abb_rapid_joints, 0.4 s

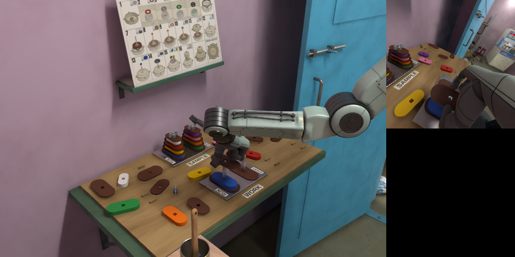R joints -50 31 59 -36 -105 131, 544 344 113, 23 5 -97, 16 -99 -1, 29, tips 23 23 130, 22 89 131, 8 53 77, -14 51 68. Torso joints 829. Base. Camera -264 983 777, 75 -47 -46, -54 -84 -2
MoveAbsJ [-50.5,31.5,59.0,-36.4,-104.8,130.6], vmax, fine, tool0;
g_MoveTo 29.1;
Set_thumb [22.7,22.9,130.0];
Set_index [22.5,88.8,130.8];
Set_middle [8.4,53.5,76.6];
Set_ring [-13.5,51.4,68.2];
Set_torso [828.9];
Set_base [0.0,0.0,0.0];

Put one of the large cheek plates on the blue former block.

MoveAbsJ [-50.4,33.2,48.4,-35.3,-97.5,136.0], vmax, fine, tool0;
g_MoveTo 13.9;
Set_thumb [23.1,36.7,125.3];
Set_index [24.4,75.6,125.8];
Set_middle [8.3,53.5,76.5];
Set_ring [-13.5,51.5,68.1];
